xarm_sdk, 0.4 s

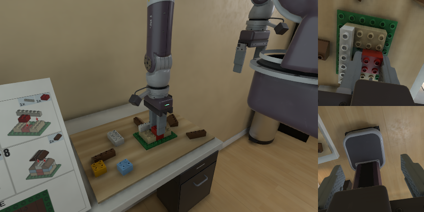R 329 -116 229, 0 0 -100, 0 -100 0, 94. L 377 231 52, 0 0 -100, -100 -7 0, 31. Base. Camera -39 471 379, 77 -45 -45, -51 -86 1
right.set_servo_cartesian([329.3, -115.7, 228.6, -180.0, 0.0, 0.0])
right.set_gripper_position(850)
left.set_servo_cartesian([376.9, 230.6, 51.8, 179.9, 0.2, -86.1])
left.set_gripper_position(277)
base.move(0.0, 0.0, 0.0)

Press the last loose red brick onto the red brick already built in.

right.set_servo_cartesian([330.4, -115.2, 228.4, -180.1, 0.2, 0.0])
left.set_servo_cartesian([376.9, 230.9, 49.9, 179.7, 0.2, -86.0])
left.set_gripper_position(403)
